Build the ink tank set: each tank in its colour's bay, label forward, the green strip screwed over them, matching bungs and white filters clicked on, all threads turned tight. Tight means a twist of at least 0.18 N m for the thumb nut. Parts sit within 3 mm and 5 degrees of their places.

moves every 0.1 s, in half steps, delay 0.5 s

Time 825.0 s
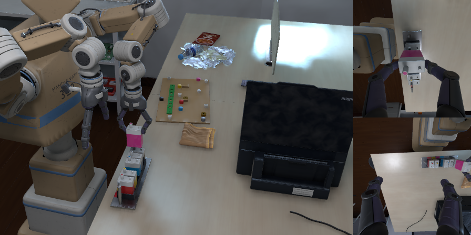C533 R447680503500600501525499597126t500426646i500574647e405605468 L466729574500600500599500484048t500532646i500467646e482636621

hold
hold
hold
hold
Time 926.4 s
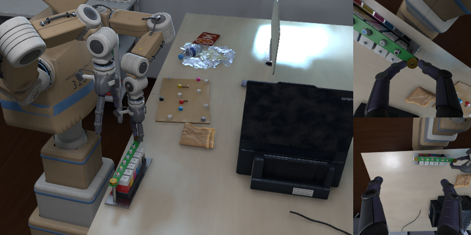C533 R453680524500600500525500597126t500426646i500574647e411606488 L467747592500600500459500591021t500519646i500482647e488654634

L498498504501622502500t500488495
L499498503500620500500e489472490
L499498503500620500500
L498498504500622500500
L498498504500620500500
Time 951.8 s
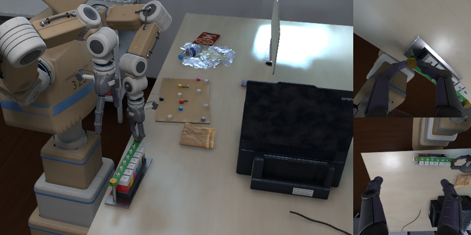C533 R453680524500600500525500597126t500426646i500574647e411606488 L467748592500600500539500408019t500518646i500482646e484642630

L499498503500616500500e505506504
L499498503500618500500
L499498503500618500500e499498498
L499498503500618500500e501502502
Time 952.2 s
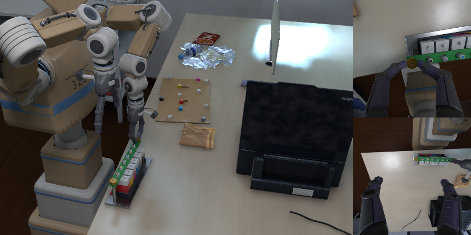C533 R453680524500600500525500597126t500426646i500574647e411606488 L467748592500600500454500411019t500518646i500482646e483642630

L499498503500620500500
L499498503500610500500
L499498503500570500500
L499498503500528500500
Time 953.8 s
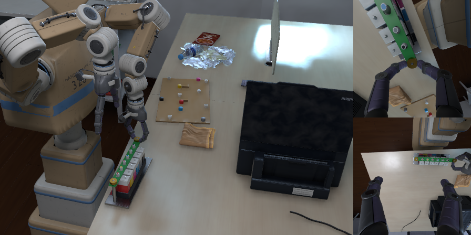C533 R453680524500600500525500597126t500426646i500574647e411606488 L467748592500600500419500558019t500518646i500482646e482640629

L499492503499386498500i500498500
L497496502500382500500t500501500
L497498502500380500500
L498498501500382500500
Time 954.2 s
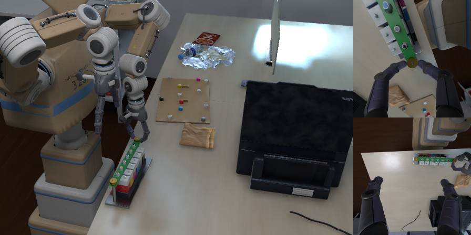C533 R453680524500600500525500597126t500426646i500574647e411606488 L468748592500600501416500554024t500521646i500480647e482640629

L498498501500380500500
L498498504500382500500
L498498504500382500500
L499498503500382500500e506520506
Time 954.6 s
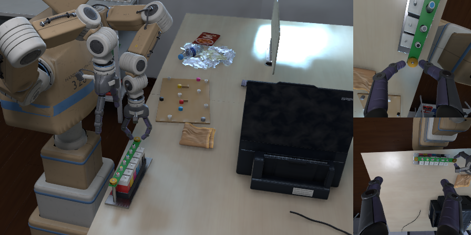C533 R453680524500600500525500597126t500426646i500574647e410606488 L467747592500600500402500482029t500523646i500477647e485643632

L499498503500382500500
L498498501500382500500
L497504502500382500500e499508498
L499508503500388500500
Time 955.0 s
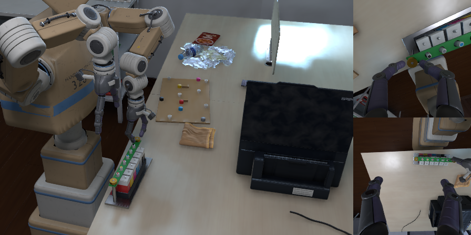C533 R453680524500600500525500597126t500426646i500574647e410606488 L467747592500600500451500413030t500524646i500477647e487649634

L498504501500428500500
hold
hold
L498498504
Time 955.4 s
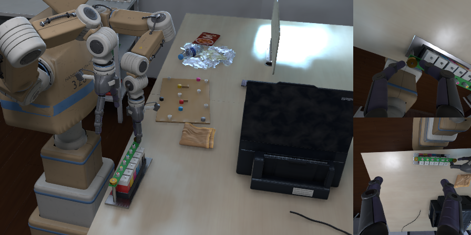C533 R453680524500600500525500597126t500426646i500574647e411606488 L467747592500600500535500406030t500524646i500477647e489653635

hold
hold
hold
hold
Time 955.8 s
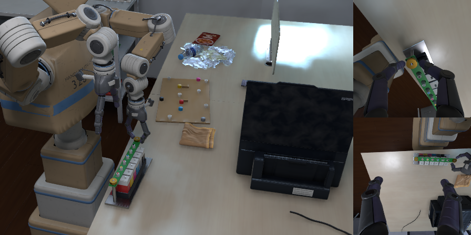C533 R453680524500600500525500597126t500426646i500574647e411606488 L467748592500600500578500437030t500524646i500477647e489655635

Lt500495500i500505500
L499498503499502498500
Lt500495500i500505500
L499498503500504500500t500495500i500505500
Lt500493497i500511496
L498498501500508500500t500479490i500531484
L497498502500532500500t500467480i500546468e498490497
L497500502500554500500t500464478i500549464
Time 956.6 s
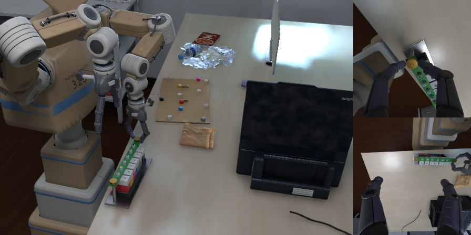C533 R453680524500600500525500597126t500426646i500574647e411606488 L467748592500600500577500437024t500520646i500480647e489655635

L498498504500542500500
L498498504
L498498504500504500500
hold
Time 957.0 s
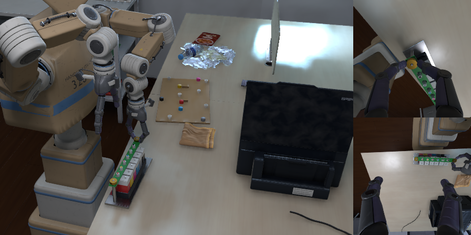C533 R453680524500600500525500597126t500426646i500574647e411606488 L467748592500600500575500434019t500518646i500482646e489655635

hold
hold
hold
hold
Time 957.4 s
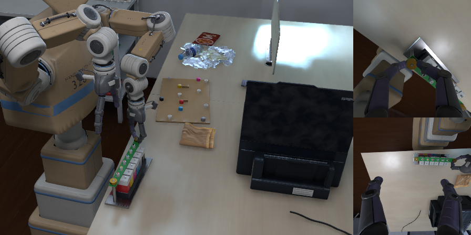C533 R453680524500600500525500597126t500426646i500574647e410606488 L468749592500600500555500417017t500517645i500483646e488653634

L498498504500526500500
L498498504500552500500
L498498504500566500500
L498500504500562500500
L498500504500540500500
hold
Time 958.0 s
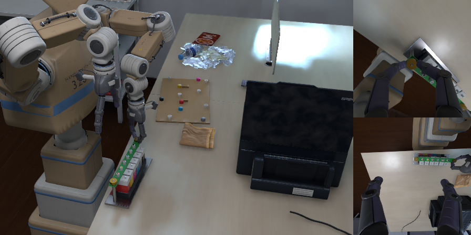C533 R453680524500600500525500597126t500426646i500574647e411606488 L468749592500600500553500415017t500517645i500483646e488653634

hold
hold
hold
hold
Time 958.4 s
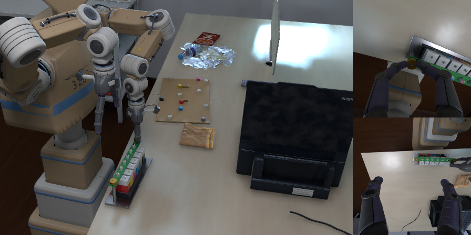C533 R453680524500600500525500597126t500426646i500574647e411606488 L467749592500600500512500401017t500517645i500483645e487651633

hold
L498498504500528500500
L498498504500554500500e493484493
L498500504500564500500
L498498504500562500500
L499498506500540500500
hold
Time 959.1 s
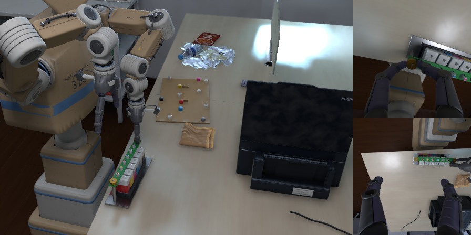C533 R453680524500600500525500597126t500426646i500574647e411606488 L467749592500600500507500400017t500517645i500483645e487650633

hold
hold
hold
hold
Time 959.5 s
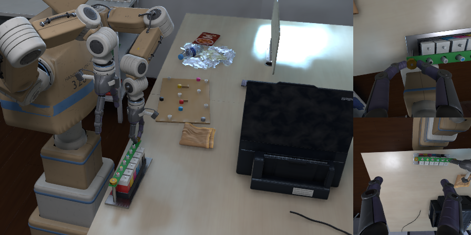C533 R453680524500600500525500597126t500426646i500574647e411606488 L467749592500600500464500407017t500517645i500483645e486647632

hold
L499500506499526498500
L499500506499552498500
L499498506502562499500
L499498506502560499500
L499498506500538500500
hold
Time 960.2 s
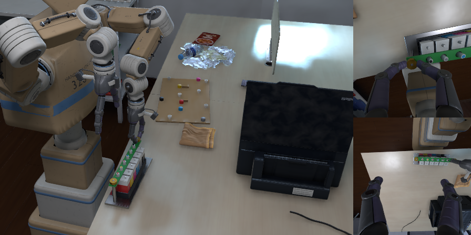C533 R453680524500600500525500597126t500426646i500574647e411606488 L467749592500600500460500408017t500517645i500483645e486647632

hold
hold
hold
hold
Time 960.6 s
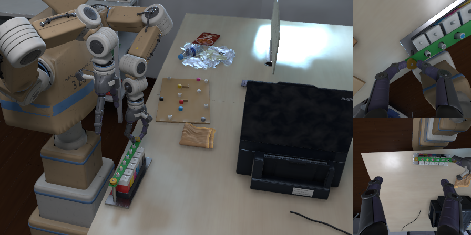C533 R453680524500600500525500597126t500426646i500574647e411606488 L467749592500600500426500432017t500517645i500483646e485645631

L501496504t500481491i500528486
L499494506t500501500i500501500
Lt500502500i500498500
Lt500503500i500496500
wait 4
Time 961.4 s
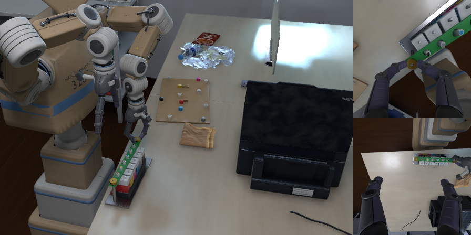C533 R453680524500600500525500597126t500426646i500574647e411606488 L467748592500600500425500434019t500518645i500482646e485644631

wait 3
L508474512500496500500t500498500i500502500
L516454525500490500500t500493498i500510497
L537464553500482500500t500489496i500516494
L552492576500474500500t500502501i500498501
L562508588500466500500
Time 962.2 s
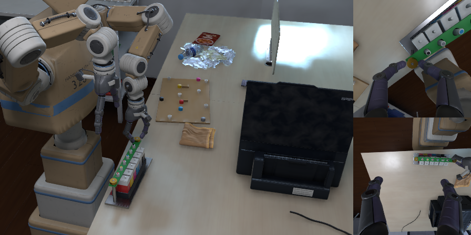C533 R453680524500600500525500597126t500426646i500574647e411606488 L467748592500600500424500434026t500522646i500479646e485644631

L563514590500462500500
L562518588502460499500e521508584
L562518588502458499500e515510586
L562518588500454500500e510516584
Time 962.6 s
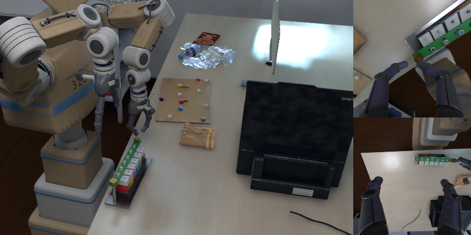C533 R453680524500600500525500597126t500426646i500574647e411606488 L471742597500600500429500429013t500516644i500486644e487639638

L561518587500452500500e506528587
L562520588502450499500e502532592
L560520585502450499500e497540583
L560518585502450499500e492538579
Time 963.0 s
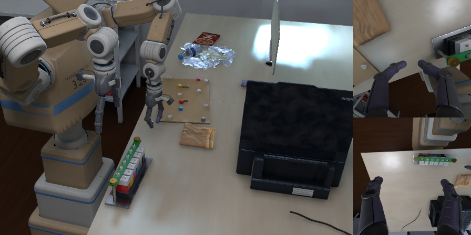C533 R453680524500600500525500597126t500426646i500574647e410606488 L485745616500600500451500413025t500521646i500480646e494641657

L561518587499448498500
L562518588499448498500
L563518586502450499500
L561516582502452499500e490530535
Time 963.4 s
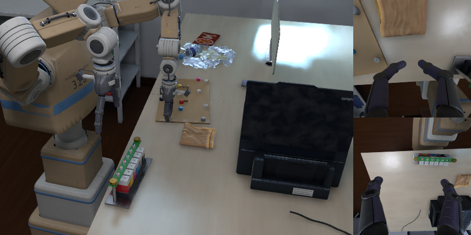C533 R453680524500600500525500597126t500426646i500574647e410606488 L499750634500600500484500401025t500521646i500479646e495646677

L561518587502452499500
L561518587501456497500
L562518584501458497500
L560518585502460499500
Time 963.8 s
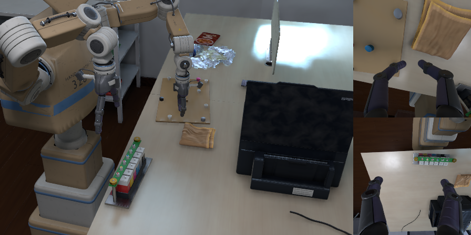C533 R453680525500600500525500597126t500426646i500574647e410606488 L512754653500600499522499402025t500521646i500479646e492653693

L560516581502464499500
L550512565501470497500
L537508550501474497500
L517502527
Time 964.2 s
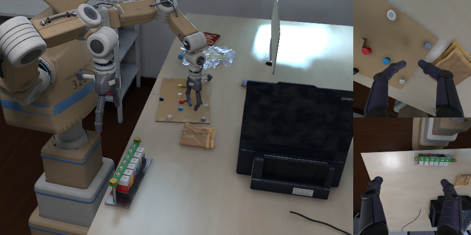C533 R453679525500600500525500597126t500426646i500574647e410606488 L526759671500600500554500416025t500521646i500479646e490658699

L505498508
hold
L499496498502498499500
hold
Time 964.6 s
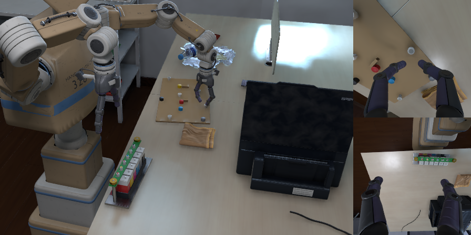C533 R453679525500600500525500597126t500426646i500574647e410606488 L538763688499600499574500433025t500521646i500479646e491664696

L496496498500500500500
hold
hold
hold
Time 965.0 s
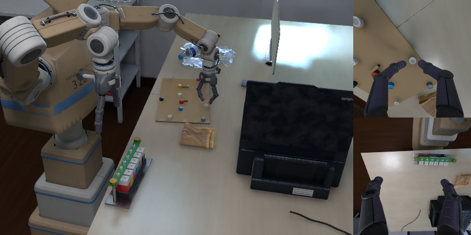C533 R453679525500600500525500597126t500426646i500574647e410606488 L541764692500600500578500437025t500521646i500479646e492666694

hold
hold
hold
L494496499
L493496497
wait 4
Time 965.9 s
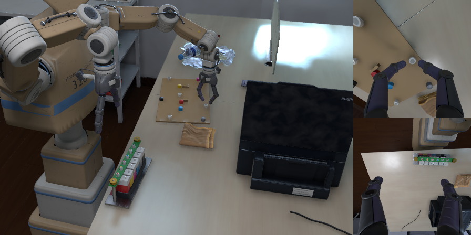C533 R453680525500600500525500597126t500426646i500574647e410606488 L541764691500600500578500438025t500521646i500479646e492666694

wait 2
L496512498
L498526497
L499526498
L497516499
L496508498
L497500499
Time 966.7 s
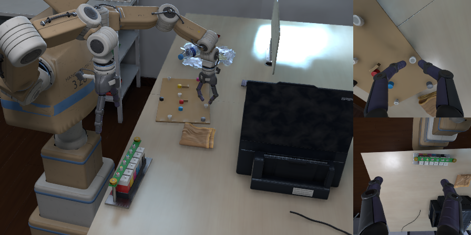C533 R453679525500600500525500597126t500426646i500574647e410606488 L540764691500600500578500438025t500521646i500479646e492666695

hold
hold
Lt500495500i500505500
L497496499500502500500
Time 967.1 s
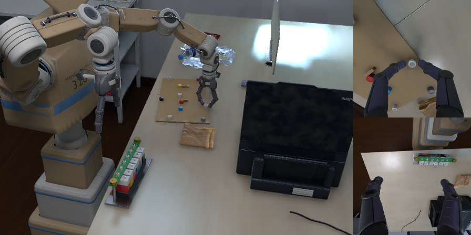C533 R453680525500600500525500597126t500426646i500574647e410606488 L541769691500600500578500438025t500521646i500479646e492670692

L497496499500504500500t500494500
L496496501500504500500t500495500i500505500
L496496501500504500500t500495500i500505500
Lt500497499i500504499
L496496498502504499500t500497498i500505498
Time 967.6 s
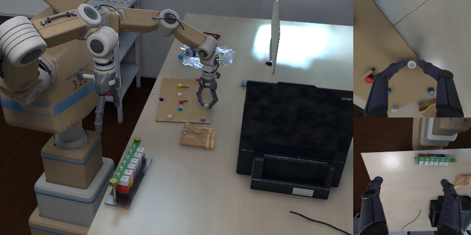C533 R453679525500600500525500597126t500426646i500574647e410606488 L541770691500600500578500438024t500521646i500480646e492671692

L495492496502504499500
L485478484499512498500
L473466465499520498500
L456464440500526500500
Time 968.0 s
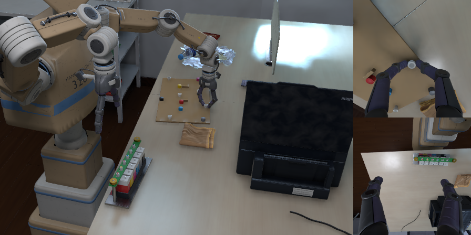C533 R453680525500600500525500597126t500426646i500574647e410606488 L541769691500600500577500436015t500515647i500484647e492670691

L444468422501530502500
L439472413501532502500e497484507
L436474413498536501500e500486500
L436474413498540501500e507488488
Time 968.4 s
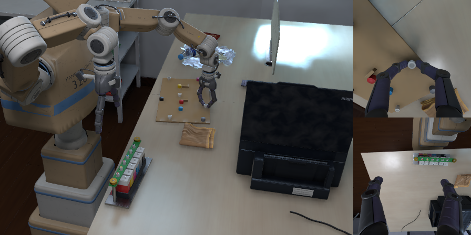C533 R453680525500600500525500597126t500426646i500574647e410606488 L540768690500600500574500432014t500515646i500484647e492668694

L439472413498542501500e512484475
L436474413499542503500
L438472412499544503500
L436476413501546502500
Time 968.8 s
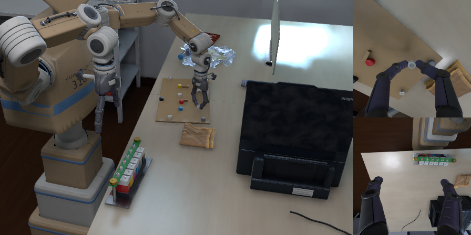C533 R453680525500600500525500597126t500426646i500574647e410606488 L530762675501600501558500418014t500515646i500484647e490662699

L438474412500546500500
L440474415500546500500
L439474413498546501500
L436474413499546503500
